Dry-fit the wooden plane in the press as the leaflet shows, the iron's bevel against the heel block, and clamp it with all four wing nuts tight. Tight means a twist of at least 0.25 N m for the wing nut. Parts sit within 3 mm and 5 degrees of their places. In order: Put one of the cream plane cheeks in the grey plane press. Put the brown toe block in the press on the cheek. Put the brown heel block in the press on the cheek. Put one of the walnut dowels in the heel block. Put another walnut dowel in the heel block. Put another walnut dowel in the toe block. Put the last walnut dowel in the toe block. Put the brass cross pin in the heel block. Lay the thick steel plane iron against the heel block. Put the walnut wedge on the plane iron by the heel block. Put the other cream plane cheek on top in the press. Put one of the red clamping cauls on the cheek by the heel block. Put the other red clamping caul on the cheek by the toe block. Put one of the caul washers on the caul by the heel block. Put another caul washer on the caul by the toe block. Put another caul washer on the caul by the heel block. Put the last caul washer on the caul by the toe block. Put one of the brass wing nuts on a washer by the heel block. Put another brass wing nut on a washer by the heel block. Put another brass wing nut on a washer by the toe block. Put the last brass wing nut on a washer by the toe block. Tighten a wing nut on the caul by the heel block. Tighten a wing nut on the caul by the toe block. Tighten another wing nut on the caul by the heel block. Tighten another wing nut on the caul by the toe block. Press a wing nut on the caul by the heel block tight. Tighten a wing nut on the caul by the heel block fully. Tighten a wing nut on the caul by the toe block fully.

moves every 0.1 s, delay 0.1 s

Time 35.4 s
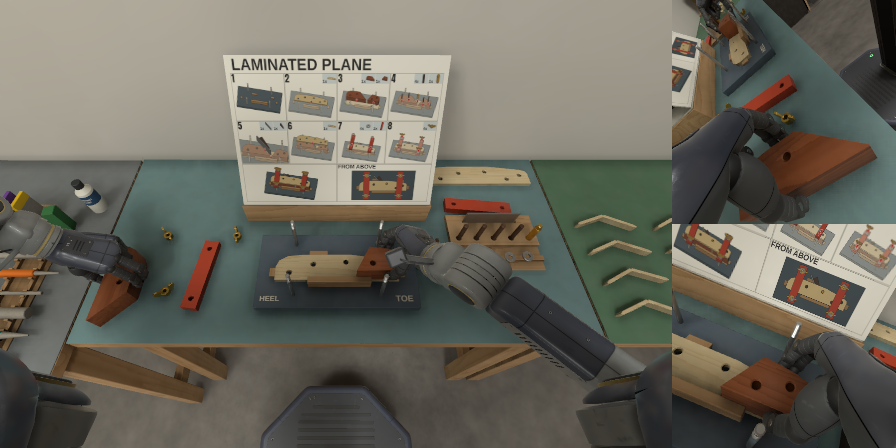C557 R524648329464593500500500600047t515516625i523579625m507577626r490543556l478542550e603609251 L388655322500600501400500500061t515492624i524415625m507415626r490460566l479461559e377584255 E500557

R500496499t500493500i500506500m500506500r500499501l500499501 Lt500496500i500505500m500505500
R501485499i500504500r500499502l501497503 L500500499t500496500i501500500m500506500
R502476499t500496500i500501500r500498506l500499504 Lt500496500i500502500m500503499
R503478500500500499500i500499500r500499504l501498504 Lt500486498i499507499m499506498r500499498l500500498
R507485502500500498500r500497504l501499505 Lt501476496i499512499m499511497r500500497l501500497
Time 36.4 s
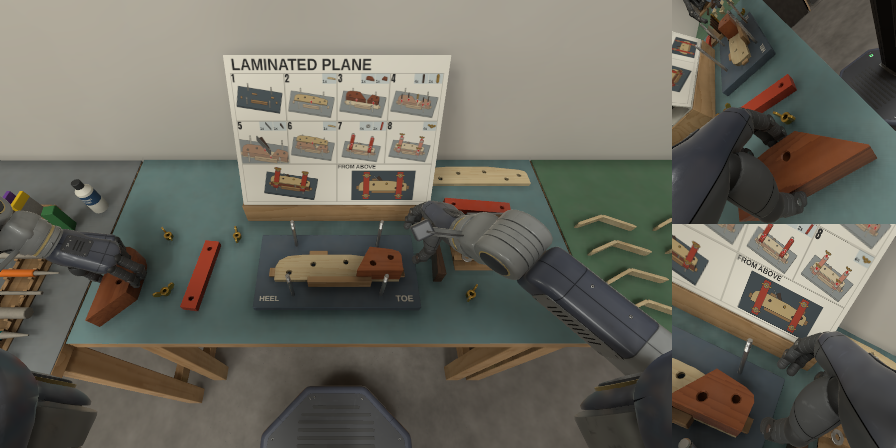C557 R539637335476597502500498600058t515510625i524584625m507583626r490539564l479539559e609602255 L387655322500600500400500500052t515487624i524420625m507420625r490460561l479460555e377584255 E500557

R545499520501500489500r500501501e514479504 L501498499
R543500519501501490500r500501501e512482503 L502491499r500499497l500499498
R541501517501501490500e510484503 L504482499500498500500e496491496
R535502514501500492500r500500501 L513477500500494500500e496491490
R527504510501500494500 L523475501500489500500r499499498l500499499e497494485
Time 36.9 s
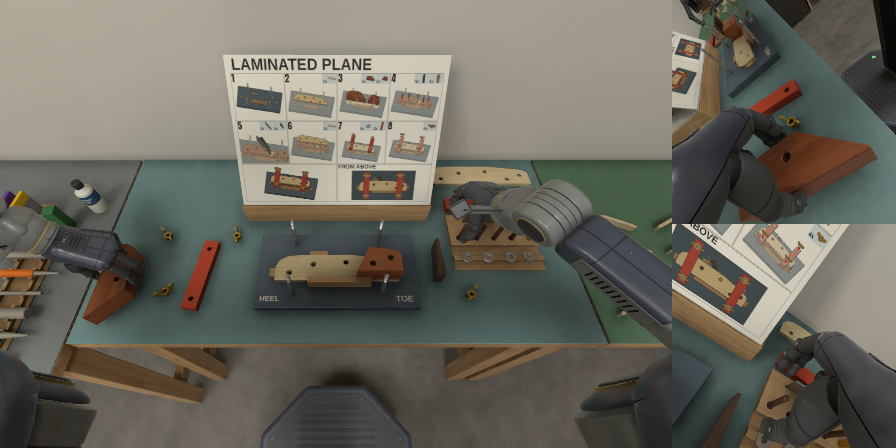C557 R564637346495600503500497600058t515510624i524584625m507583626r490540566l479539559e617591257 L389650322500600500400500498052t515487624i524420625m507420625r490459558l479459552e376582253 E500557

R516509505501501496500 L533475502500485500500e499497481
R506512501 L538475502500483500500e500498480
R501509499 L540477502500482499500e500498482
L540480502500481499500r500498499e500498485
L540482502500481500500e500497489
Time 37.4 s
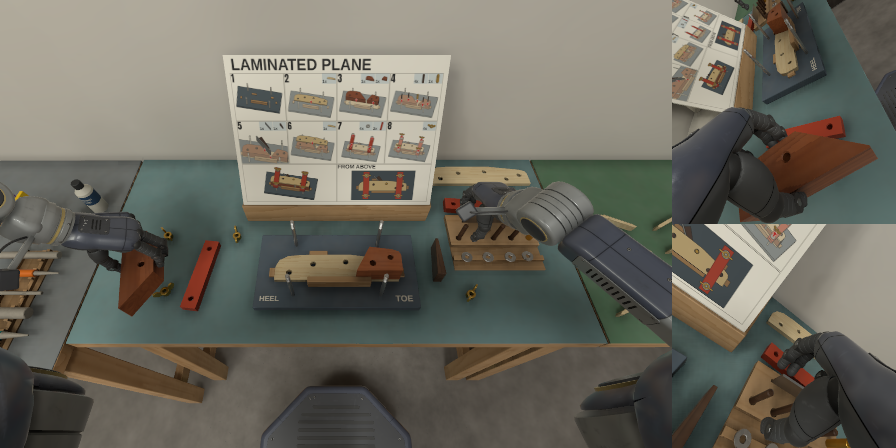C557 R569641349500600504500496600058t515510624i524584625m507583626r490540566l479539559e617590257 L408638324500600500405500468052t515487624i524420625m507420625r490458556l478458551e375579244 E500557

L540482502500481500500e500497493
L540483502500482499500e498494497
L539485502501482499500
L539486502501481500500
L540487502500481500500
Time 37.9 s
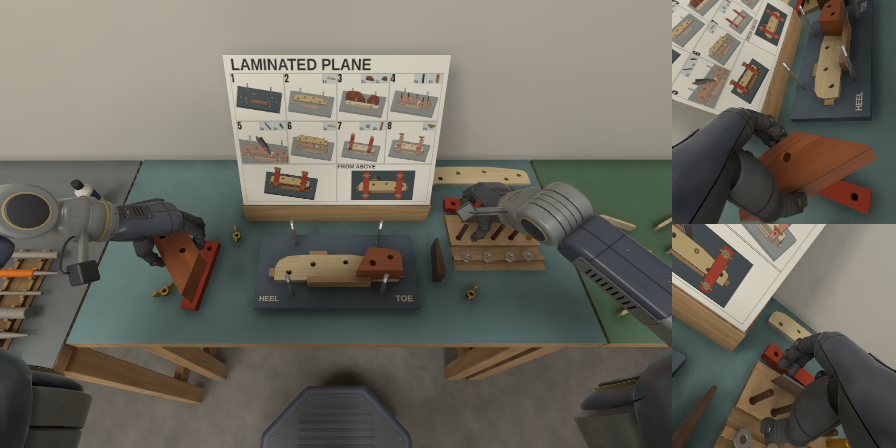C557 R569641349500600504500496600058t515510624i524584625m507583626r490540566l479539559e617590257 L432629326499600500424500434052t515487624i524420625m507420625r490457556l478458551e374576242 E500557

L541488502500481499500
L541489502500481499500
L540491502500482500500
L540492503500481500500
L540494503500481500500
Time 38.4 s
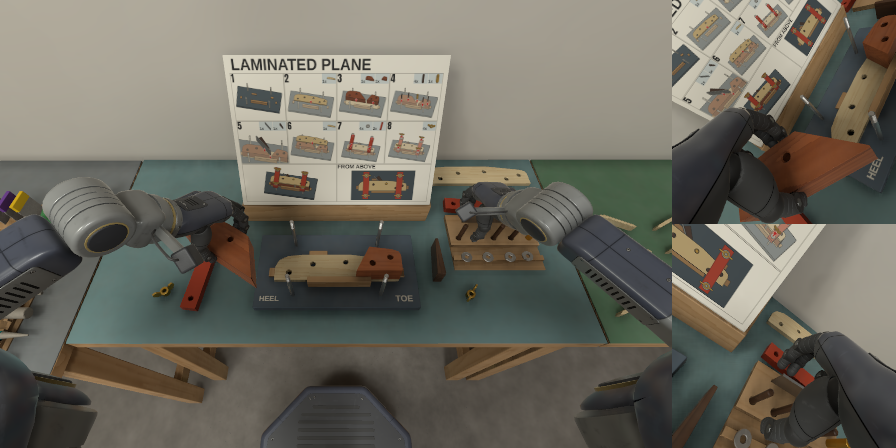C557 R569641349500600504500496600058t515510624i524584625m507583626r490540566l479539559e616590257 L452624327499600500448499414052t515487624i524420625m507420625r490457556l478458551e375578255 E500557

L539496503501481500500
L539500502501481499500
L539503502500481499500e541521555
L538510502500482500500e545518550
L535516502500483500500e546519538
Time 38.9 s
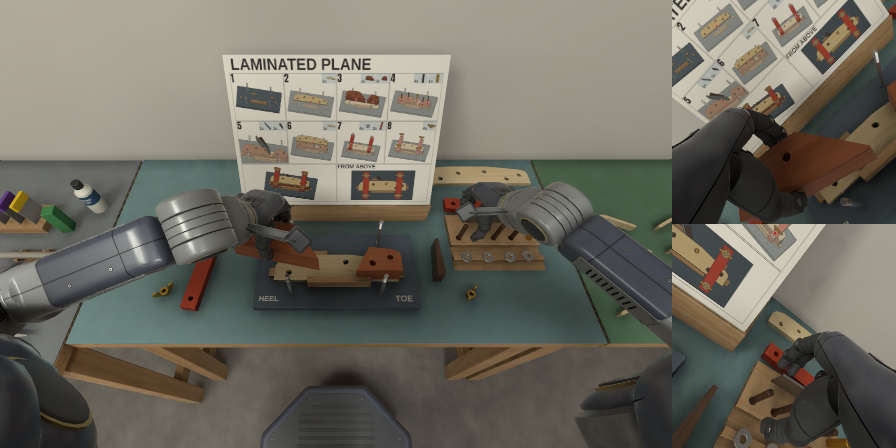C557 R569641349500600504500496600058t515510624i524584625m507583626r490540566l479539559e616590257 L473624329500600500482500402052t515487624i524420625m507420625r490457556l478458551e391592284 E500557

L527524501500487500500e536518520
L518529500501492500500e523515506
R499499499 L509529499501496500500e510511498
L502525499e502507494
L499514499
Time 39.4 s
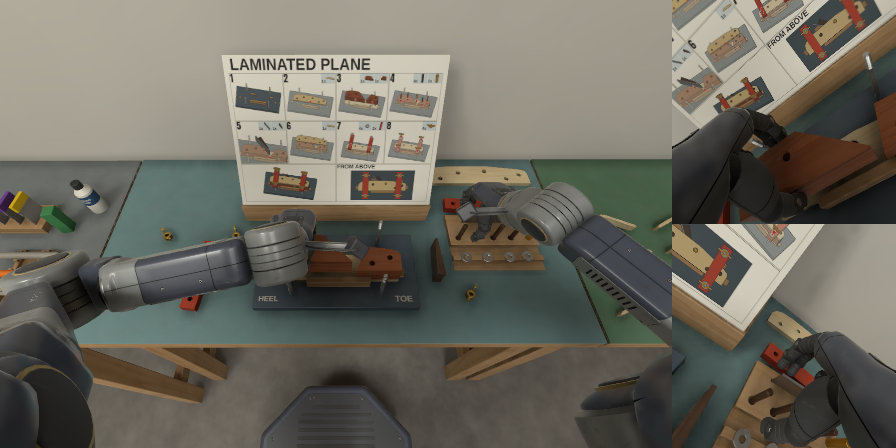C557 R569641349500600504500496600058t515510624i524584625m507583626r490540566l479539559e616590256 L484639330500600500500500400052t515487624i524420625m507420625r490457556l478458551e407601294 E500557

hold
hold
hold
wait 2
R498499499 L498499499
hold
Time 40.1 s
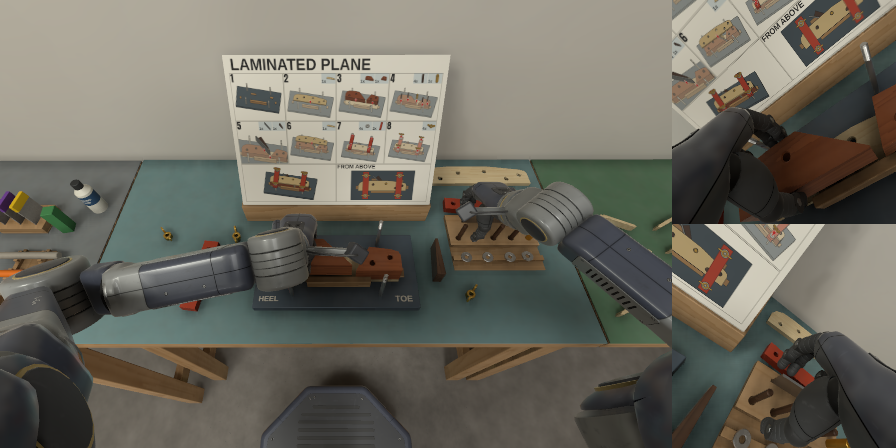C557 R569641349500600504500496600058t515510624i524584625m507583626r490540566l479539559e616590257 L484641330500600500499500400052t515487624i524420625m507420625r490457556l478458551e406602292 E500557

hold
hold
R499501498t500508500i500492500m500491500 L499501500499499501500
R499502498t500512500i500488500m500487500 L498503501499498502500
R500503499t500511500i500488500m500487499 L499505500
R500504500t500511500i500488500m500488499 L499507499
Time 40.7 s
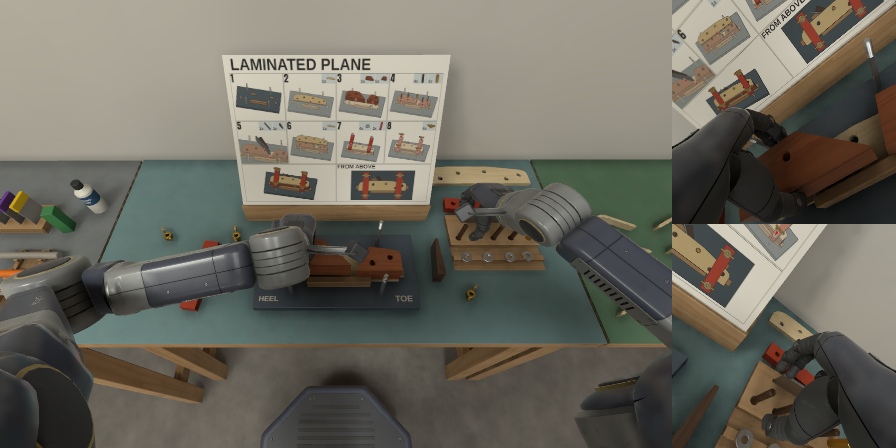C557 R569642348500600504500496600045t515516625i524577626m507576626r490540566l479539559e616591256 L484642330498600499501499400052t515487624i524420625m507420625r490457556l478458551e407602293 E500557

R499503499t500510500i500494500m500494500 L499508499
R499503499t500503500i500494500m500495500 L499507498
R499503499t500504500 L500506498
R499503499t501505499i500496499m499496499r500500499 L500505498
R499503499t500503500i500499500m500499500r499500500 L500503499
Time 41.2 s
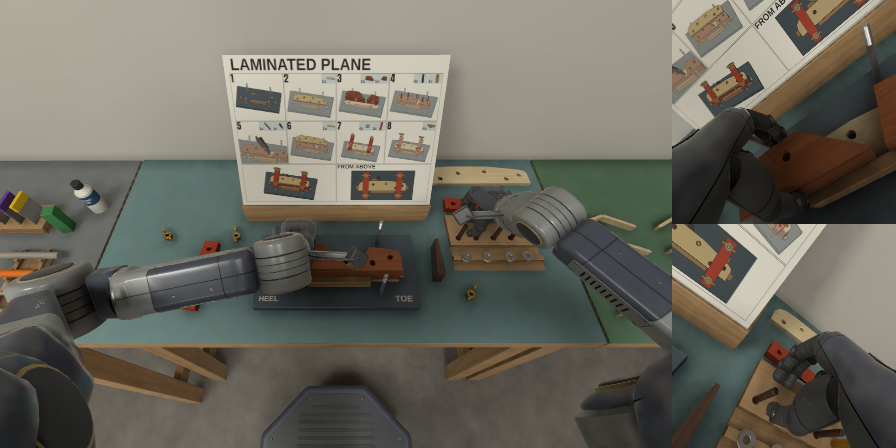C557 R569644349500600504500496600022t515527625i524565626m507564625r490540566l479539559e615592256 L484646330498600499501499400052t515487624i524420625m507420625r490457556l478458551e407603291 E500557

R500503499t500501500r499500500 L499502499
R500503499m500501500
R499503499m500501500
R499503499r501500500
R499503499
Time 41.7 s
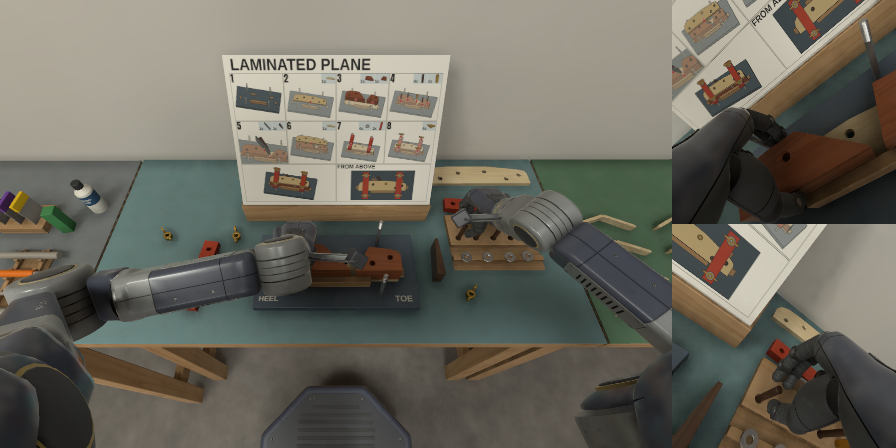C557 R569646349500600504500496600019t515530625i524564626m506563625r489540566l479539559e615593256 L484648330498600500501500400052t515487624i524420625m507420625r490457556l478458551e407603291 E500557

Lt503473495m499513497
hold
hold
R499500499t500506500i500494500m500495500 Lt501486499i499507500m500507499
Lt499500500i500501500m501500500
Rt500506500i500494500m500495500 Lt500502500i500499500m500499500
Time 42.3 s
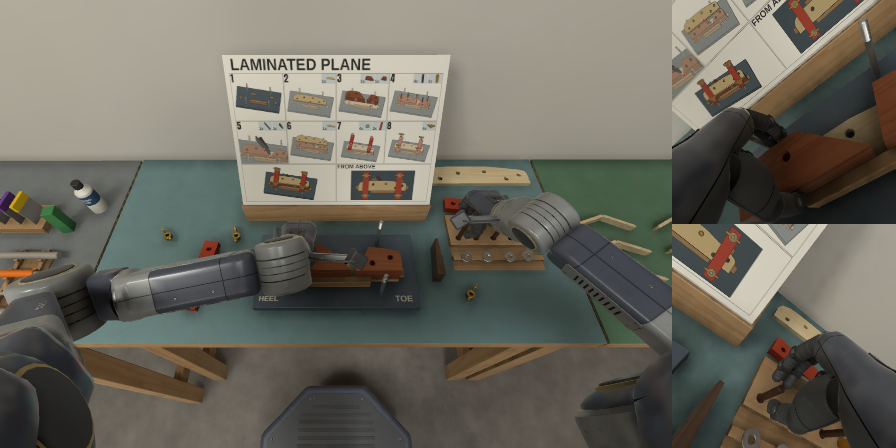C557 R569647349500600504500496600014t515532625i524562626m507562625r490540566l479539559e614594256 L484648330498600500501500400053t516488624i524420625m506420625r490457556l478458551e407603291 E500557

Rt500505500i500494500m500495500 Lt500502500i500497500m500497500
Rt500505500i500494500m500495500 L499499499t500503500i500496500m500496500
Rt500505500i500493500m500495500 L499496499t500506500i500493500m500493500r500501502l500501501
Rt500503499i500498499m500499499 L499483499t500505500i500495500m500495500r500502505l500500503
Rt501507497i499497498m500498498r500500499l500500499 L498469499t500503500r500501504l500501504e500491510
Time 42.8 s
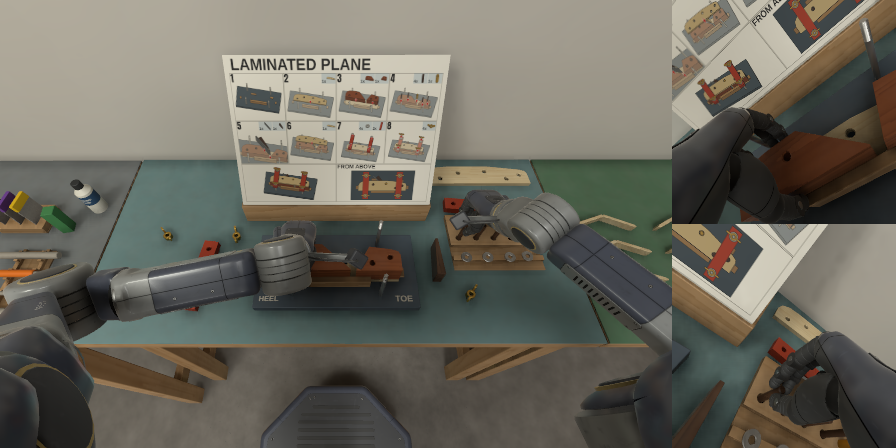C557 R569647349500600504500496600003t515537625i524555627m507556626r490540566l479539559e614593256 L484647330498600499501499400062t516492625i524415625m507415626r490457556l478458551e407603291 E500557

R500500499t501509496i498496497m499497497r500500497l501500497 L491460500r500502506e495486510
R500498499t501508497i499500498m499497498 L483457501t499499500r500501505l501502505e489485506
R499490499t501508498i500499499m500494498r500500497 L474458501l501502503e482485498
R498480498500499500500r500500497l500500497 L467462502r500500502l501501503e476485491
R494476495t500507498i500496499 L461467502r500500502l500500502e471485483
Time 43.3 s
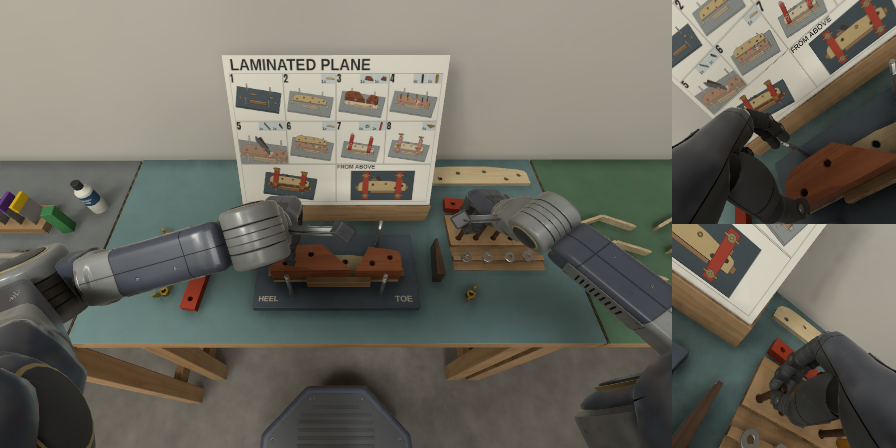C557 R569646349500600504500496600000t515540624i523553625m506557625r491540563l479539557e615593256 L477627330498600500501500400067t515494625i524412625m507412626r490459564l479461558e402597293 E500557

R489475492500498500500r500500497 L458472502e469487476
R478475485500496500500m499494498l500501498 L456476503500501499500e469488468
R467476479500495500500r499501498 L454479503e471490462
R460480476500494499500t499508498 L452481503e476492459
R457484475500493499500m500493497r500501498l500501499 L451484503e481493459
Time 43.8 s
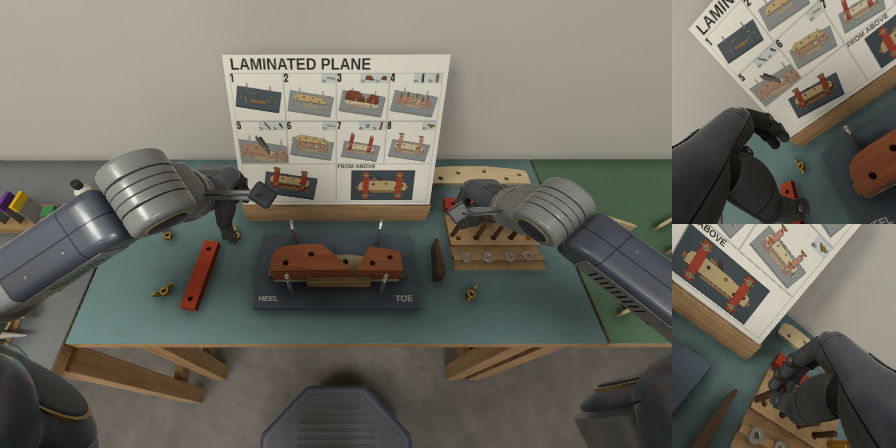C557 R559632343499600504495496600000t516540624i524552625m506556626r490540559l479540553e617589258 L454611332499600500500500400067t515494625i524412625m507412626r490459566l478461560e386589278 E500557

R455487476500493500500r500501498 L451487504e484495459
R453489478499493500500 L451489504e489496462
R452491480499492500500 L451490503e492497464
R451492482500492500500m499494497r500502499l500501499 L450492503e495499467
R450493485500492501500 L451494503501500500500e498499472
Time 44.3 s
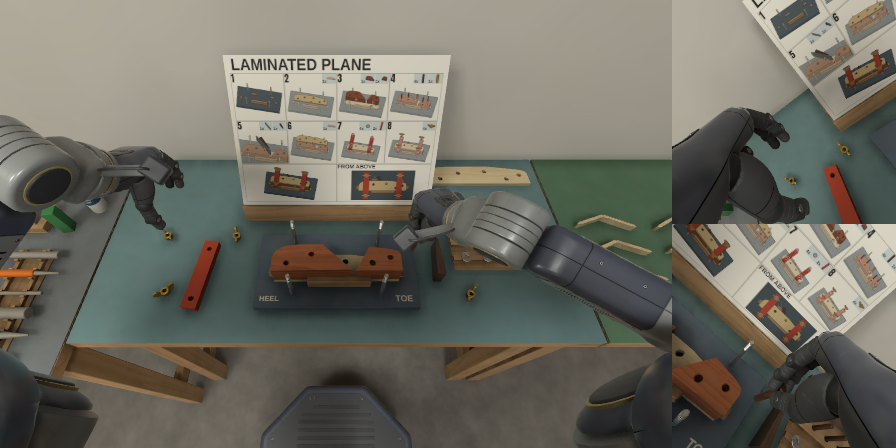C557 R534626331500600503481497598000t516540625i524551625m507556626r490541557l478541552e611592273 L427604335499600500500500400067t515494625i524412625m507412626r490459566l478461560e379587257 E500557

R450494487500492501500t499506498i499499500m500495498r500501500l500501500 L454496503e499499478
R450496490500492500500r500500501l501500501 L464499502e500500485
R449497492500492500500r500499502l501499502 L476501501500500500500e501501491
R448497496500491500500 L488501500e501501496
R448498498500491500500 Le500500499
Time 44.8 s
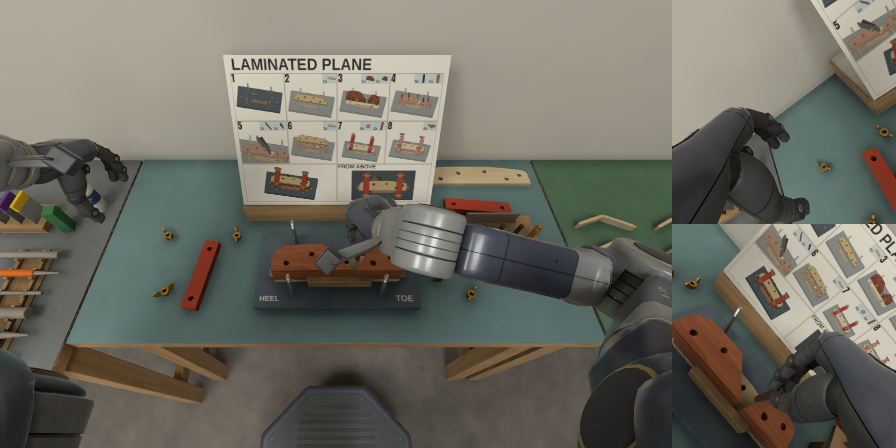C557 R506623325499600503466497594000t516540625i524552626m507557626r490542558l479541552e592596297 L405603337500600500500500400067t515494625i524412625m507412626r490459566l478461560e379587246 E500557

R450499501500492501500 L501500499
R452499503500492501500t499507497m499494497e460494522
R460501505501493501500t499508497i499498499m499493497e468492517
R470503505501495501500r500501499l500501499
R483508503500497501500
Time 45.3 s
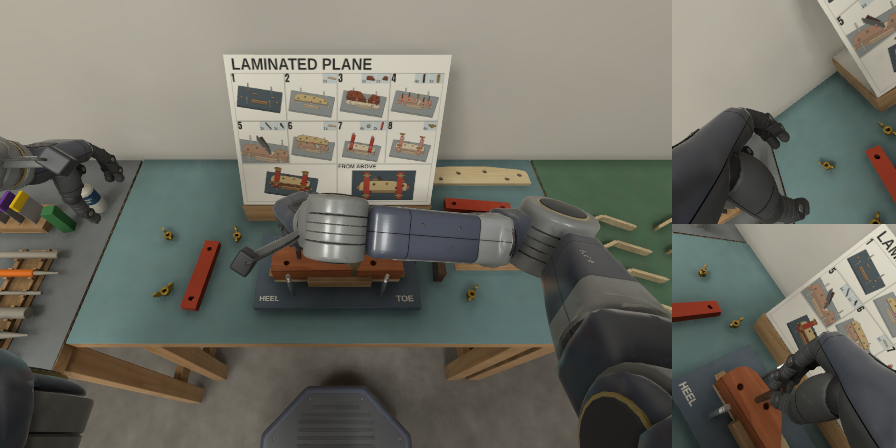C557 R480622326499600503452497588000t515540624i524552626m506556626r490542558l479541553e569593311 L404603337500600500500500400067t515494625i524412625m507412626r490459566l478461560e379587245 E500557

R494511500r499501498
R500508499m500493497l500500499
hold
L501499499
hold
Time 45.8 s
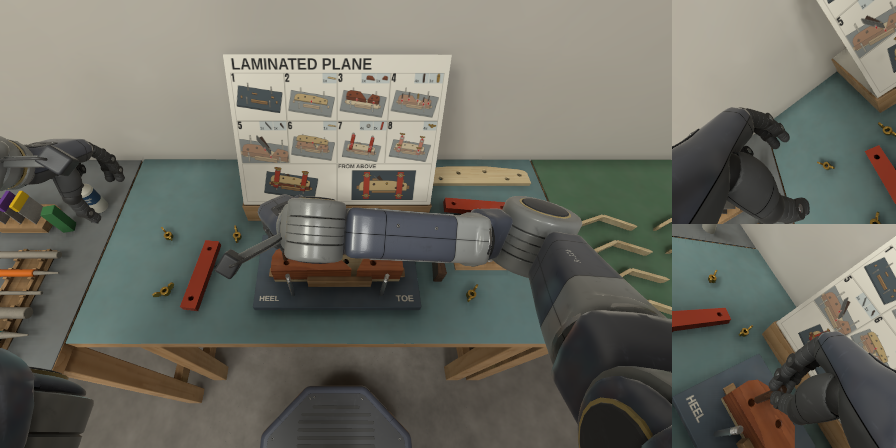C557 R474626327498600503450497587000t515540624i524552625m506556626r490543557l478541552e565594311 L404603337500600500500500400067t515494625i524412625m507412626r490459566l478461560e379587245 E500557

hold
hold
R502500499 L502499499
R503500499 L503499499
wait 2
R501499499
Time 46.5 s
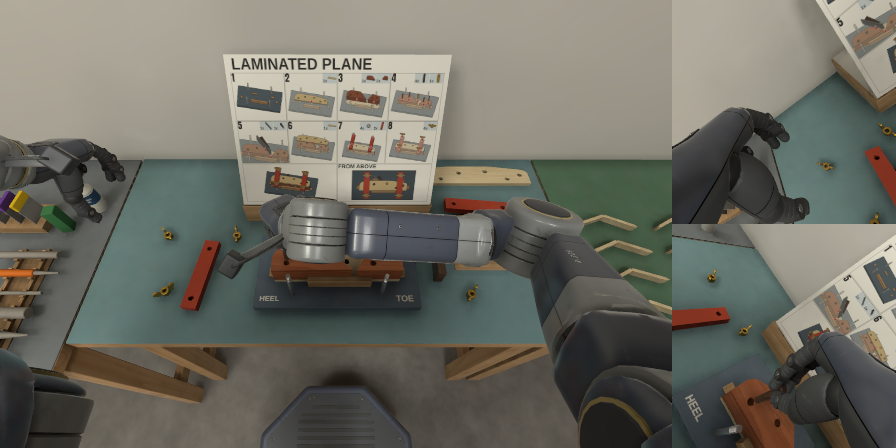C557 R475626327498600503450497587000t515540624i524552625m506556626r489543557l478541551e566594311 L405603337500600500500500400067t515494625i524412625m507412626r490459566l478461560e379587245 E500557

hold
R500501498501500499500
R498504496503500498500
R498507495503500498500
R500507497
R501507498
R501508499
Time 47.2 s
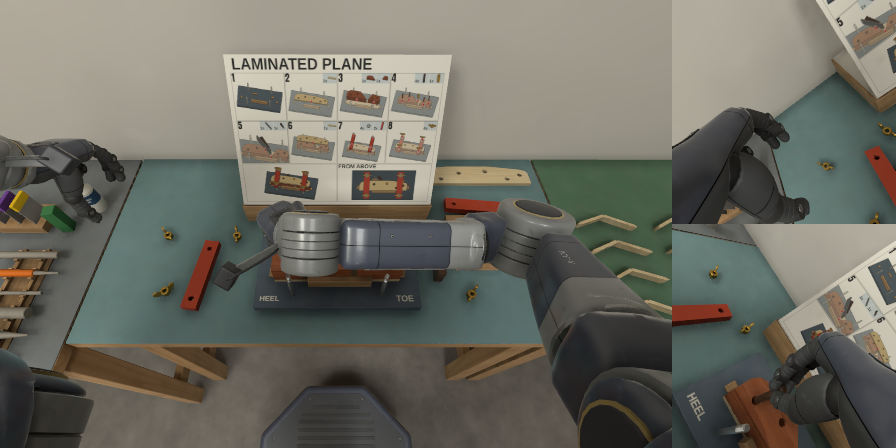C557 R474629326501600506450495586000t515540624i524552625m506556626r489543557l478541551e564595311 L405603337500600500500500400067t515494625i524412625m507412626r490459566l478461560e379587245 E500557

R501510499
R501512499t498508498i500499500
R501514499e503502497
R501514499
R501512500t498506498
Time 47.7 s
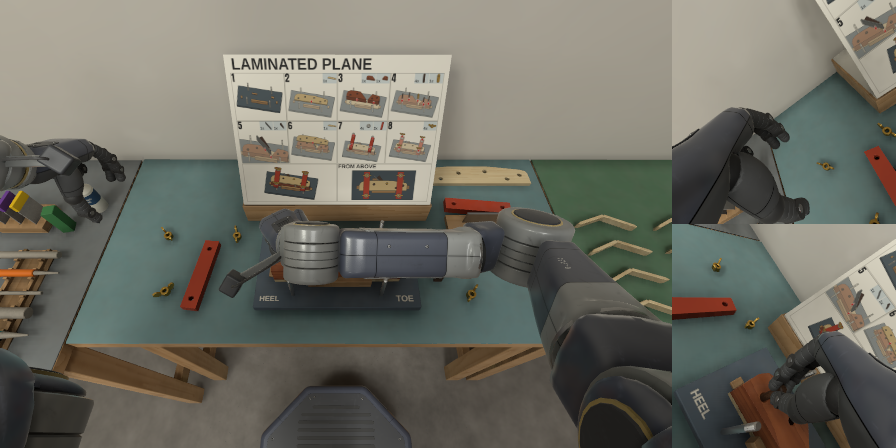C557 R474636326501600506450495586000t515540625i524552626m506556626r489543557l478541551e565597309 L405603337500600500500500400067t515494625i524412625m507412626r490459566l478461560e379587245 E500557

R502510500t498505498m500494497r500500501l501500501
R501508499r500499501
R501505499r500499502l501499502
R501502499
R501501499
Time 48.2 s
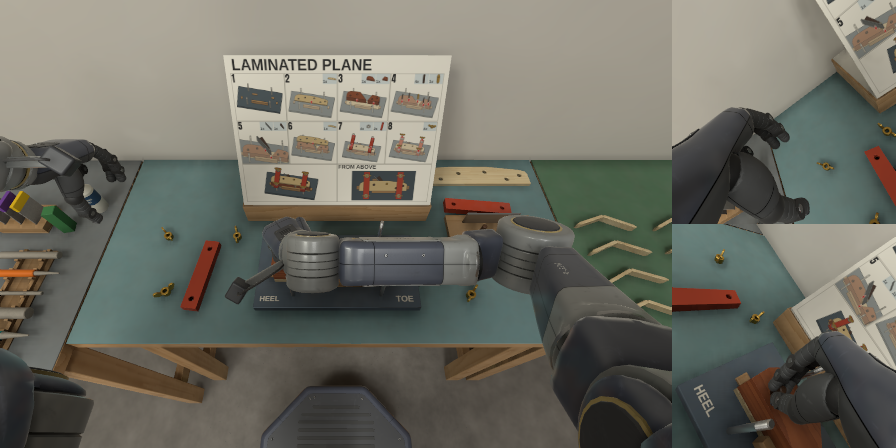C557 R474641326501600506450495587000t515539625i524551626m507556626r490542558l479541553e566599307 L405604337500600500500500400067t515494625i524412625m507412626r490459566l478461560e379587245 E500557

hold
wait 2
R501499499t499503499m500497499
R501498499t500499500m500499500
R501497499t500498500i500502500m500502500
R501495499t500497500i500503500m500503500
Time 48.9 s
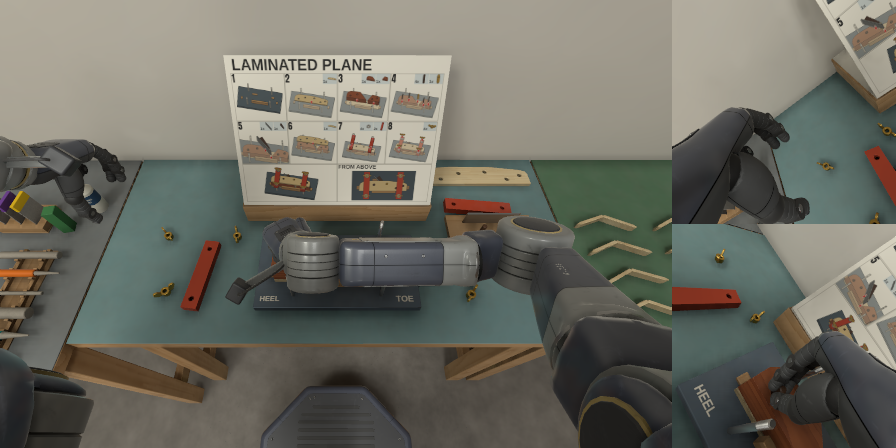C557 R474641326501600506450495587001t515538625i524551626m507556626r490542559l479540553e566599307 L405604337500600500500500400067t515494625i524412625m507412626r490459566l478461560e379587245 E500557

R501490499t500497500i500505500m500504500
R501487500t500493500i501510500m500507500r500500502l500500502
R497491506497500500500i500511500m500506500r500500503l500499504
R494497511494500501500i500508500m500503499r500501503
R496503509496500501500i499503500r500500502l501499504
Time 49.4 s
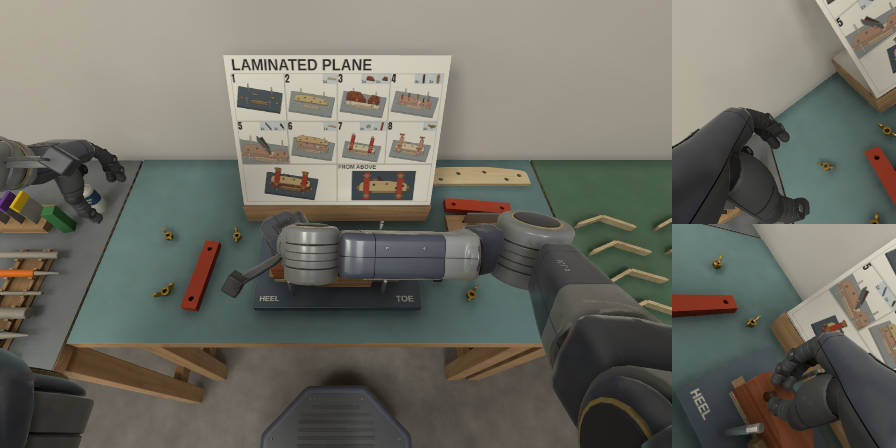C557 R474637327501600504450497587016t515532625i524561625m507564626r490542561l478540555e565598309 L405604337500600500500500400067t515494625i524412625m507412626r490459566l478461560e379587245 E500557

R500507503r500500502l500500502e500499501
R501508499l500500502
R502507499500500500500r500500502l500500501
hold
R501502499r500499501
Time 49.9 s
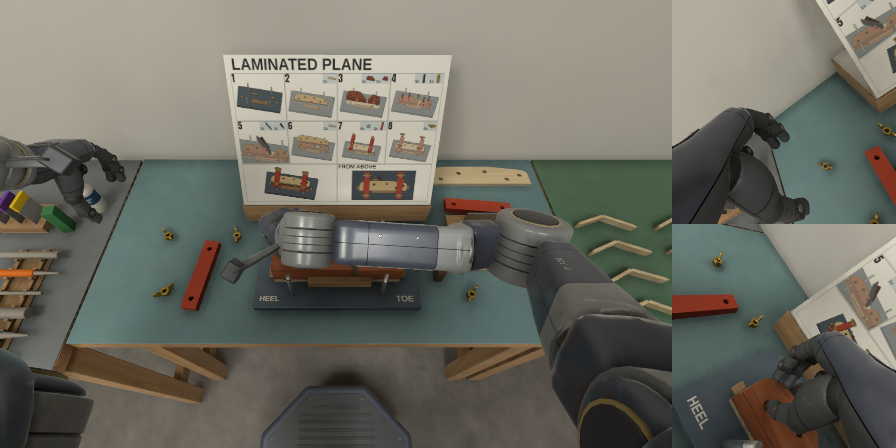C557 R472640330500600500450500587019t515530625i523564625m507564625r490542564l478539559e565597309 L405603337500600500500500400067t515494625i524412625m507412626r490459566l478461560e379587245 E500557

Rt500499500r500499501
hold
R502500499r500499501
R504491499
R507481500500501500500t501499500
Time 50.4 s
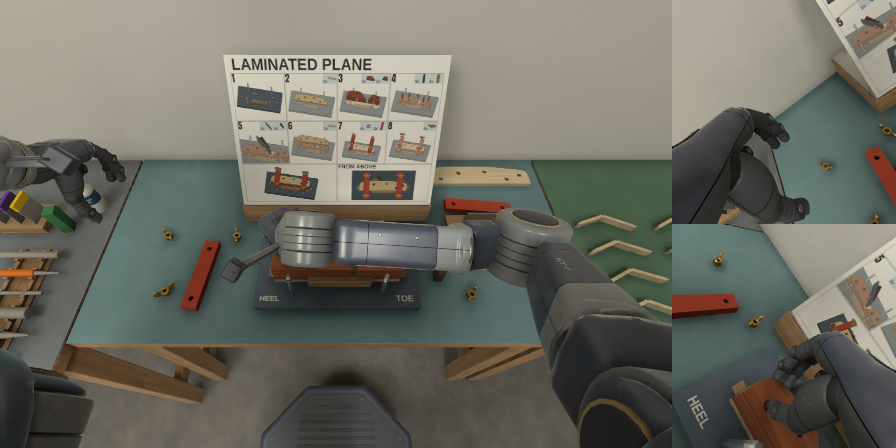C557 R473639330500600500450500587019t515530625i523564625m507564625r490541566l478539559e565597309 L405604337500600500500500400067t515494625i524412625m507412626r490459566l478461560e379587245 E500557

R518477502500503500500
R530479504501504500500e524493498
R542483506501505501500e534494492
R550487508500507500500e540498485
R553492508500507500500t499501500e541500479
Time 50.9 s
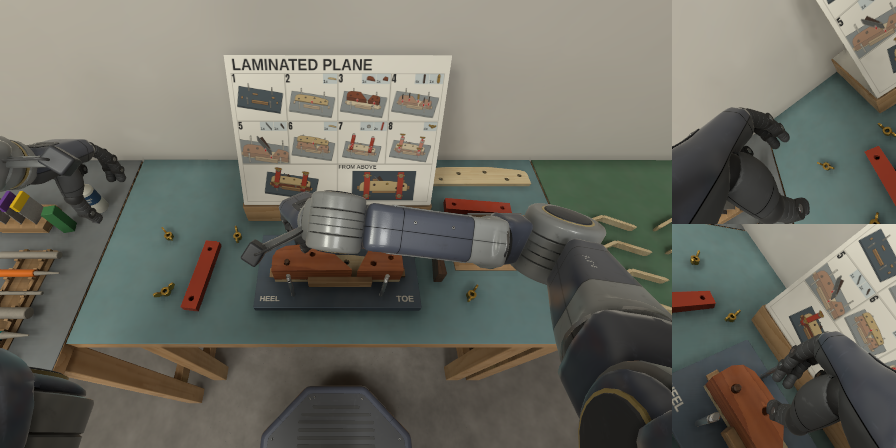C557 R485630332500600501455499589020t516529624i523564625m507564625r490540566l478539559e575595308 L405604337500600500500500400067t515494625i524412625m507412626r490459566l478461560e379587245 E500557

R553496508500507500500e541500475
R553498508500507500500e540499471
R552499508500508500500e537498468
R553501508501508500500e535497464
R553503508501507500500e532496462
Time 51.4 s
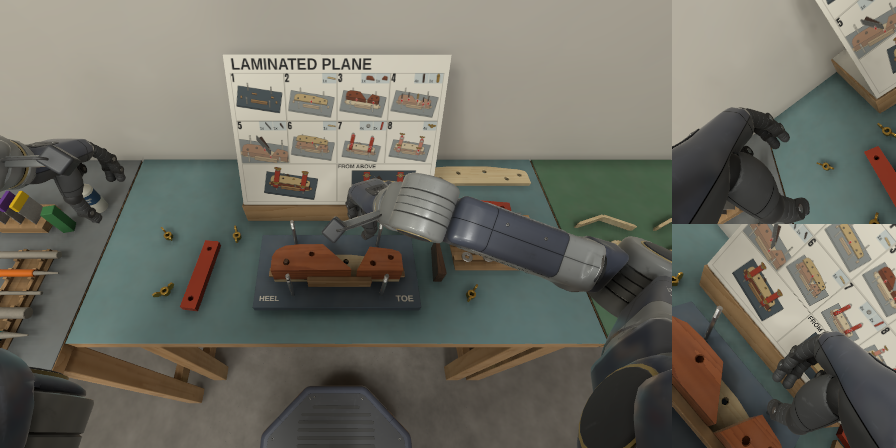C557 R514627337499600501469499595019t515530624i523564625m507564625r490540566l478539559e597595292 L405603337500600500500500400067t515494625i524412625m507412626r490459566l478461560e379587245 E500557

R553503508500507499500
R553503508500507499500
R553505509501507500500e520494462
R553506509501508500500e517493464
R552507508500508500500e513493467
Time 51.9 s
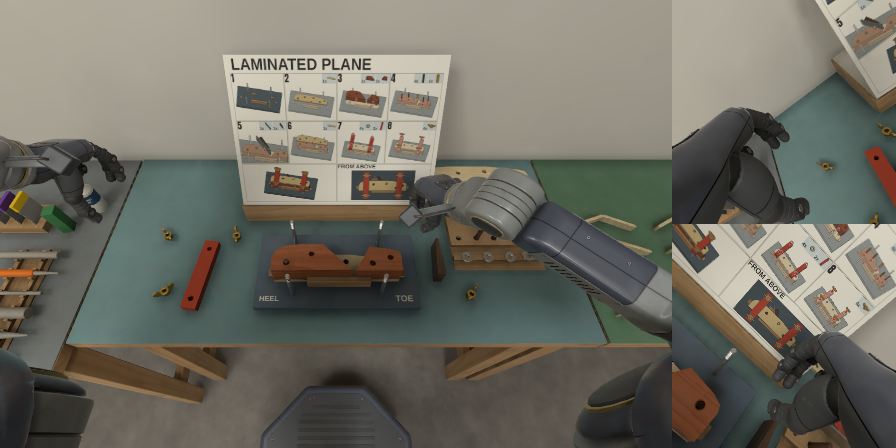C557 R542629342500600503482497598019t515530624i523564625m507564625r490540566l478539559e612592271 L404603337500600500500500400067t515494625i524412625m507412626r490459566l478461560e378587245 E500557

R551508507500507500500e510494470
R551509508501507500500e508495473
R549510508501507500500e505496478
R541511506500506500500e502498484
R531511504500505500500e500500489
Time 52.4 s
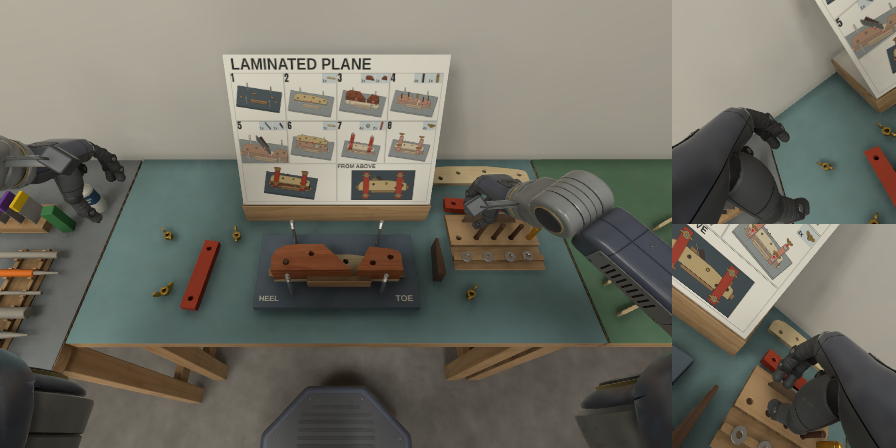C557 R570634347500600503496497600019t515530624i523564625m507564625r490540566l478539559e617589255 L404603337500600500500500400067t515494625i524412625m507412626r490459566l478461560e378587246 E500557

R517513502e499503494
R506514501
R501509500
hold
hold
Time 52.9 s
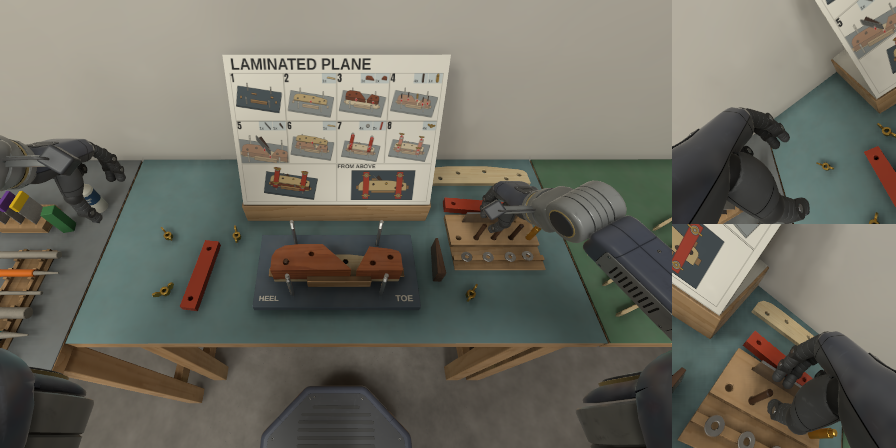C557 R579641349500600503500497600019t515530624i523564625m507564625r490540566l478539559e617590251 L404603337500600500500500400067t515494625i524412625m507412626r490459566l478461560e378587246 E500557

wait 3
R499500499
hold
hold
R500499499
hold
R500500499
R500505499
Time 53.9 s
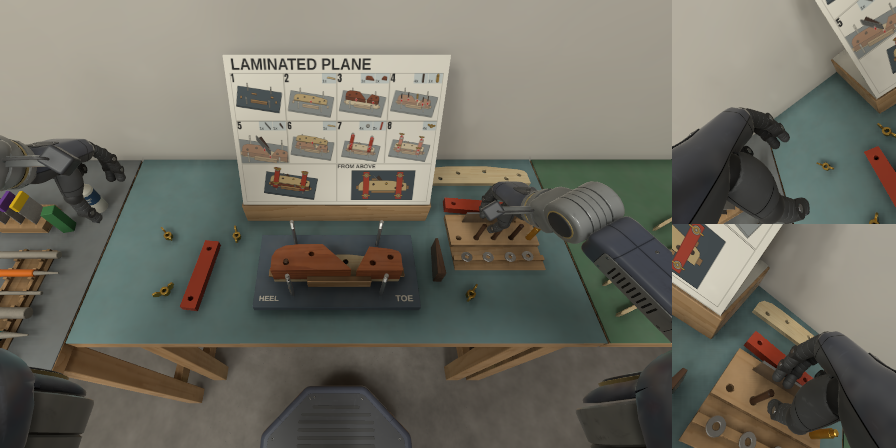C557 R579641349500600503500497600019t515530624i523564625m507564625r490540566l478539559e617591251 L404603337500600500500500400067t515494625i524412625m507412626r490459566l478461560e378587246 E500557

R500511499
R500513500
R500512500
R500507499
hold
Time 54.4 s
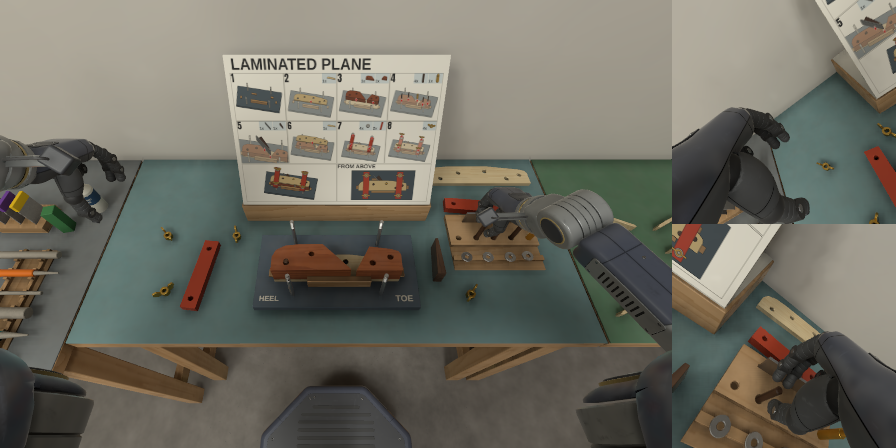C557 R579647349500600503500497600019t515530624i523564625m507564625r490540566l478539559e615594251 L404603337500600500500500400067t515494625i524412625m507412626r490459566l478461560e378587246 E500557

hold
hold
R500500499t500505500i500495500m500495500
hold
R501501499t500505500i500495500m500495500
Rt500505500i500495500m500495500
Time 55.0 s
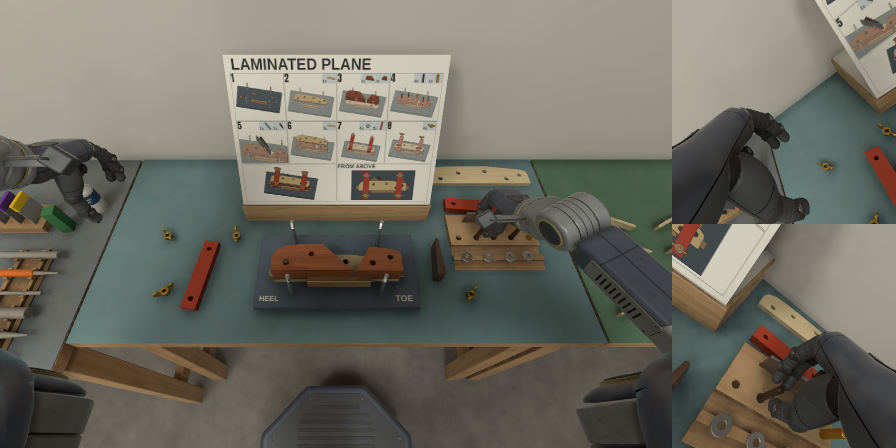C557 R579647349500600503500497600012t515533625i523561626m507561625r490540566l478539559e615594251 L404603337500600500500500400067t515494625i524412625m507412626r490459566l478461560e378587246 E500557

Rt500505500i500495500m500495500
Rt500505500i500494500m500495500
Rt500500499m500494500
Rt501505498i500498499m500498499
Rt501510497i499497498m499498498r500500497l501500498
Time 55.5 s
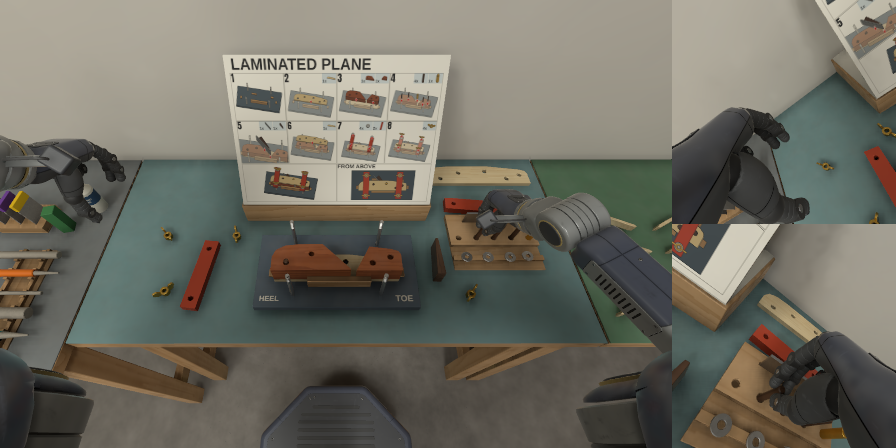C557 R579647349500600503500497600003t515537625i524555626m507555626r490540566l478539559e615594251 L404603337500600500500500400067t515494625i524412625m507412626r490459566l478461560e378587246 E500557

R500498499t501510497i499499498
R499491499t500506498i499498499m500499499r500500497l501500497
R497484499i499496499r500500497
R488482497m500498499l500500498
R477482494r500500497l500501498e500499509
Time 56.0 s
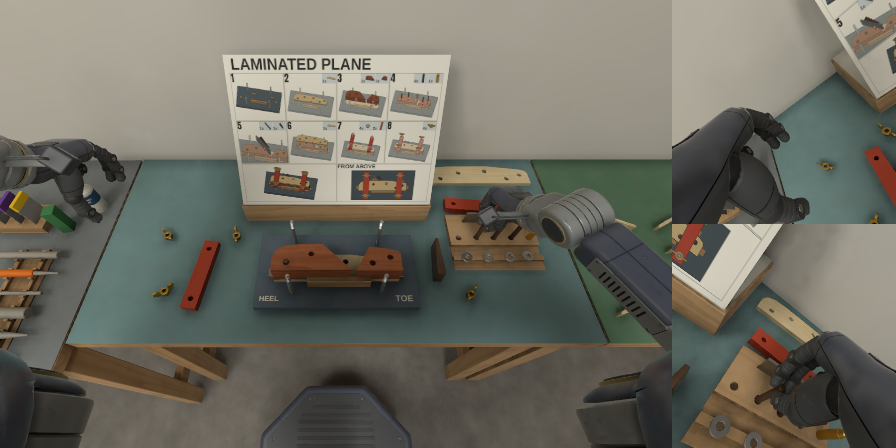C557 R578644349500600503500497600001t515539624i524556626m506555625r490540562l479539557e615593251 L404603337500600500500500400067t515494625i524412625m507412626r490459566l478461560e378587246 E500557

R465482493r500501498l500501498e497503515
R456483491r500501498e493507521
R452485490t501506498l500501498e490510526
R450487490i499496498r500501498e487510532
R449488489t501507498i499495498m500497499e484510536
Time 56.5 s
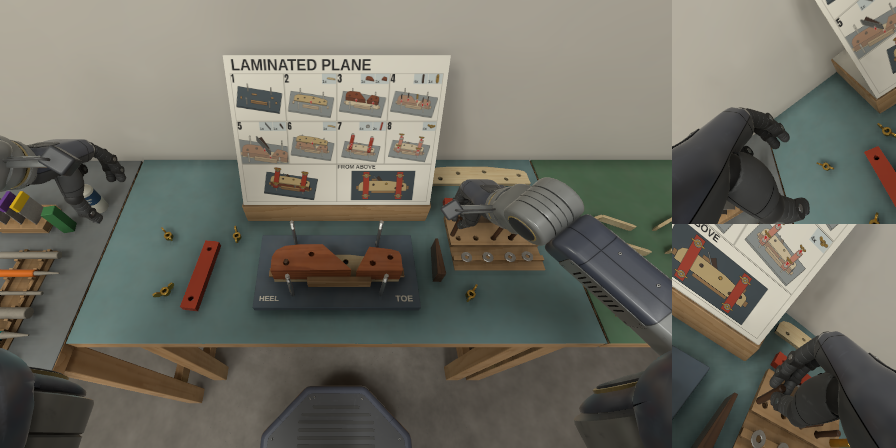C557 R559635345500600503500497600001t515539624i524556626m506555625r490541559l478540554e613595260 L404604337500600500500500400067t515494625i524412625m507412626r490459566l478461560e378587246 E500557

R450488489r500501498l500501499e479510539
R450489489e475509542
R449490489e470507544
R449490489e464506543
R449491489e460504542
